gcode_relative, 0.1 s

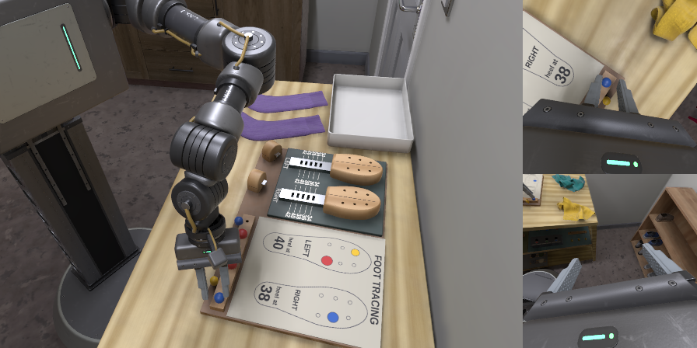R 214 -590 1176, 80 13 -58, 39 -85 34, 110. L 597 -13 881, 24 -22 -95, -66 -75 0, 27. Base. Camera 929 -227 1558, -49 52 -70, 75 66 -3

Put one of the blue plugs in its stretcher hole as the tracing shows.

T2 G91 G1 X0.3 Y0.8 Z-5.8
